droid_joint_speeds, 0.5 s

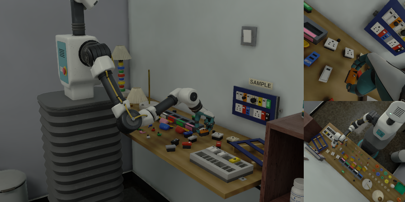R joints 7 30 105 26 -73 10, 480 -378 86, 0 0 -100, 100 -4 0, 43, tips 15 17 124, 24 75 125, 7 75 125, -10 40 60, -21 39 54. Torso joints 437. Base. Camera -558 -1602 682, 50 83 -27, 86 -52 -1

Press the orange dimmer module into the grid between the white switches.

[-0.01, 0.07, 0.04, 0.05, -0.02, 0.04, 0.71, 0.000, 0.000, 0.000, 0.000, 0.000, 0.000, 0.000, 0.000, 0.000, -0.002, 0.003, -0.007, -0.001, 0.003, -0.003, 0.000, 0.000, 0.000, 0.000]
